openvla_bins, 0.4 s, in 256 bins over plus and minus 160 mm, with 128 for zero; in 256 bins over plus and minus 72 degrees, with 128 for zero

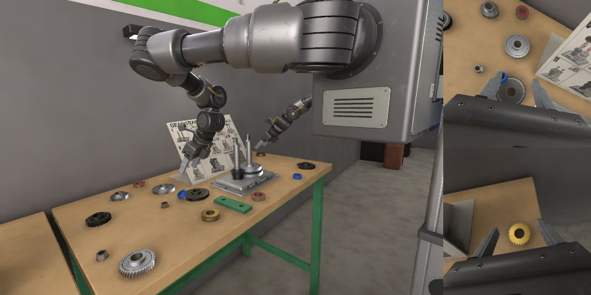R 240 -12 1350, -49 62 61, 65 -20 73, 80. L -125 74 835, -43 77 47, 50 -23 84, 61. Base. Camera 358, -6 -97 -22

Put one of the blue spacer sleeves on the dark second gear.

128 128 128 128 128 128 184 122 142 120 121 93 102 142 128 128 128
